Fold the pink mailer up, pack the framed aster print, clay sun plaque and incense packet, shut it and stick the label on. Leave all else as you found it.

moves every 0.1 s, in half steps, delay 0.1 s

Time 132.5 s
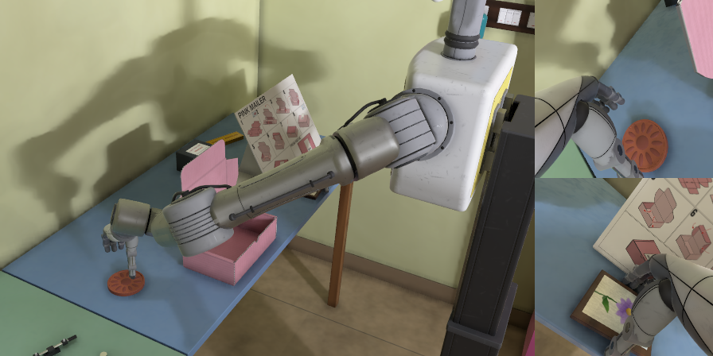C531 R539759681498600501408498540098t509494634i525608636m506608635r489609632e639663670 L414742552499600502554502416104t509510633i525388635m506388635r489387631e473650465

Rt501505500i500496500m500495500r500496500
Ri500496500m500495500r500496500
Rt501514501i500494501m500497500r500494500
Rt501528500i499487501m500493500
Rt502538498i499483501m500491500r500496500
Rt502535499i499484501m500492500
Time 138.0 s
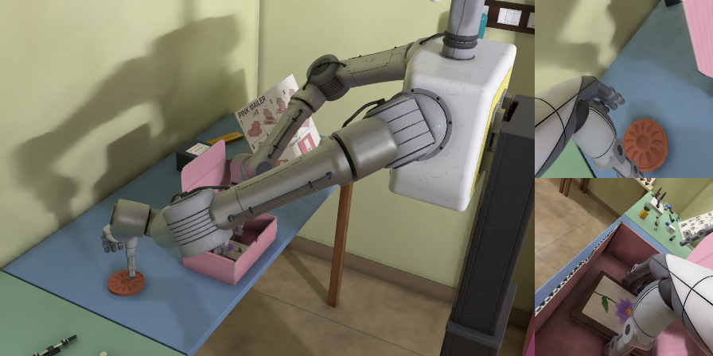C531 R479758589499600498454498411096t510495634i525608636m507607635r489607632e546650647 L414742551499600502554502416104t509510633i525388635m506388635r489387631e473650465

hold
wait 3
R506496501
hold
R506496501
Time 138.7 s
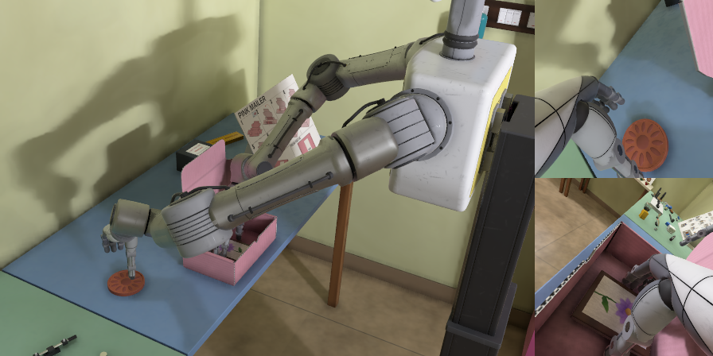C531 R479758589499600498454498411100t509493634i525609636m507609635r489610631e546650647 L414742551499600502554502416104t509510633i525388635m506388635r489387631e473650465

hold
R504498499
hold
R504470499500502500500 L503514501
R504424499502506499500e478422517 L501540502
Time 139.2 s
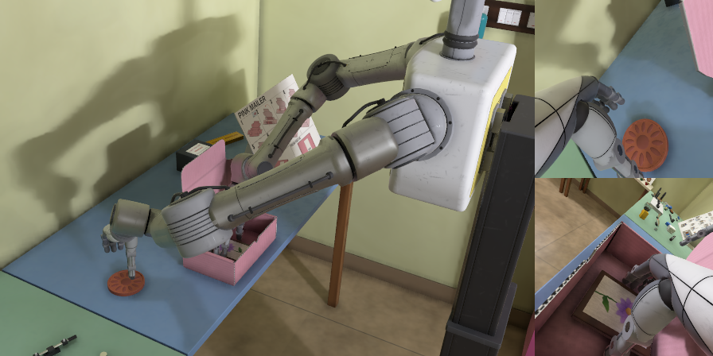C531 R479757589499600498454498411100t509493634i525609636m507609635r489610631e546649647 L414742551499600502554502416104t509510633i525388635m506388635r489387631e473650465

R504396499502508499500e473390521 L501552502
R506390498501508497500m500499500e491402526 L503548501
R516396509499512496500t501504500i500497500m500496500r500497500e517430539 L504538499
R525402527498518494500t501507500i500493500m500492500r500493500 L504528502
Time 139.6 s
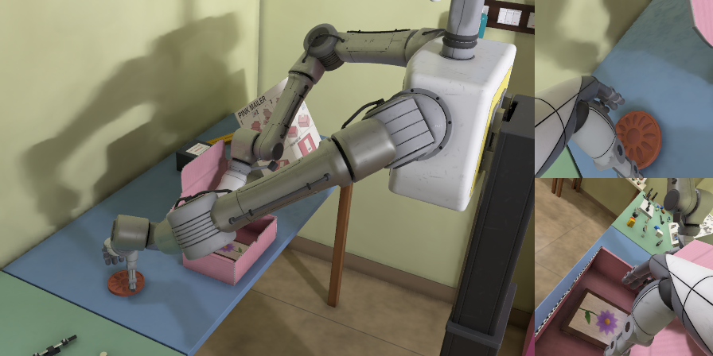C531 R479736590500600500449500414099t509493634i525609636m507609635r489610631e542630653 L413753551500600502554502416104t509510633i525388635m506388635r489387631e474656470

R537414545500524493500t502509500i500491500m500490500r500490500 L507524503
R546426561502528492500t502510500i500490499m500490500r500490500 L506522501t500499501i500501501m500501501
R551436569501530490500t502510500i500490500m500490500r500490500 L504514499t501493501i500507501m500505500r500504500
R551438572501530490500t501505500i500496500m500495500r500495500 L503504498i500508501m500508500r500507500
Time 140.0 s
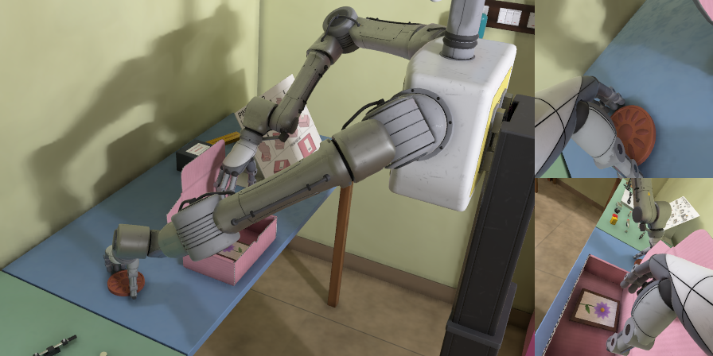C531 R486718601505600500433503426075t511505634i525596635m506596635r489598631e556621667 L414759552499600502554502416104t509510633i525388635m506388635r489387631e476659474

R549438573502530489500t501504500i500496500m500495500r500495500 Lt501492501m500505500r500510500
R548438572502530489500t500499500i500501500m500500501r500496500 Lt501493500i500504499m500505500r500505500
R546438573502530489500t500511500i500494500m500497500 Lt499497502i500503501m500502501r500505500
R547438574502530489500t500501500i500498500m500498500r500499500e564438524 Lt499498500i500504501m500503500
